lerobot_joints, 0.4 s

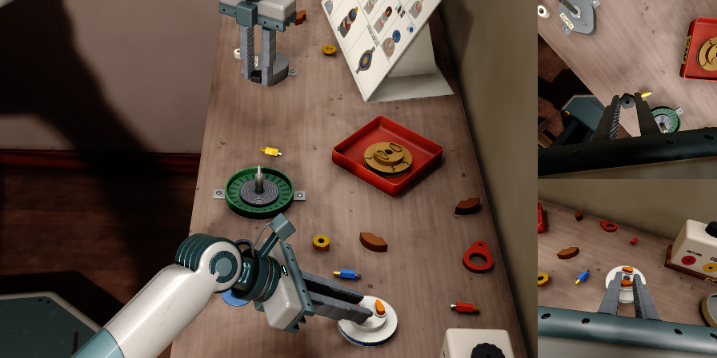R joints 48 64 -44 114 -135 58 39, 724 -392 47, 81 11 -57, 13 -99 0, 21. L joints 107 24 -92 90 -75 95 119, 627 86 141, 0 0 -100, 80 -60 0, 28. Torso joints 592. Base. Camera 513 -1127 951, 8 75 -66, 99 -11 0
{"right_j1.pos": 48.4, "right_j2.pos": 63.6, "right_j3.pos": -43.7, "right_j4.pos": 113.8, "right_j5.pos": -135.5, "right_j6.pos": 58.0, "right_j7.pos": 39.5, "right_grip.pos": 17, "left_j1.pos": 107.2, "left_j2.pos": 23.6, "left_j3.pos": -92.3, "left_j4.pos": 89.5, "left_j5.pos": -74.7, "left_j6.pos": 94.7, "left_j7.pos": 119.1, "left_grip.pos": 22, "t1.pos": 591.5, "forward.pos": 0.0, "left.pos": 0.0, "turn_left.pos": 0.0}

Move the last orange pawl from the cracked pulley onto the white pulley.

{"right_j1.pos": 48.3, "right_j2.pos": 63.8, "right_j3.pos": -43.6, "right_j4.pos": 113.8, "right_j5.pos": -135.4, "right_j6.pos": 57.7, "right_j7.pos": 39.5, "right_grip.pos": 32, "left_j1.pos": 107.2, "left_j2.pos": 23.6, "left_j3.pos": -92.3, "left_j4.pos": 89.5, "left_j5.pos": -74.7, "left_j6.pos": 94.7, "left_j7.pos": 119.1, "left_grip.pos": 0, "t1.pos": 591.5, "forward.pos": 0.1, "left.pos": 0.0, "turn_left.pos": 0.0}
